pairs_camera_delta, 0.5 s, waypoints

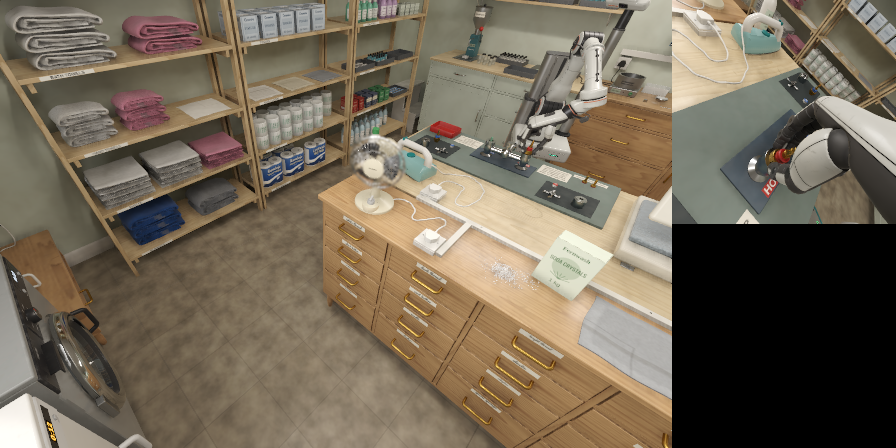R 922 -356 1459, -2 75 67, -90 -31 32, 22, tips 26 44 177, 34 88 178, 9 87 177, -15 61 79, -31 60 72. Base. Camera 1662, 2 -75 -66

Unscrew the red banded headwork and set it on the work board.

position x=+1 y=-2 z=+0 rotation rx=+1.1 ry=-37.9 rz=-33.2 grip=-15 thumb thumb_x=-2 thumb_y=+42 thumb_z=-17 index index_x=-4 index_y=-23 index_z=-9 middle middle_x=+0 middle_y=-16 middle_z=-8 ring ring_x=+0 ring_y=+1 ring_z=+0 little little_x=+1 little_y=-1 little_z=+1 | base forward=+0 left=+0 turn_left=+0.0
